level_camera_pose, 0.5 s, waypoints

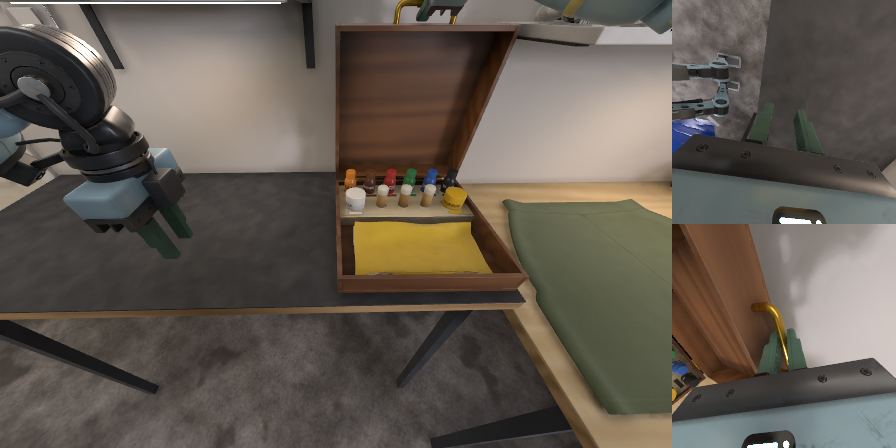R 154 -9 542, -1 50 87, 0 -87 50, 10. L -240 248 228, 1 100 0, -1 0 100, 30. Base. Head 0 43. Camera 362, 0 68 73, 100 0 0
R539498386499550587500413550010 L440562307501600500499500600030 B500500500 E500500

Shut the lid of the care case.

R539497372500556583498417556007
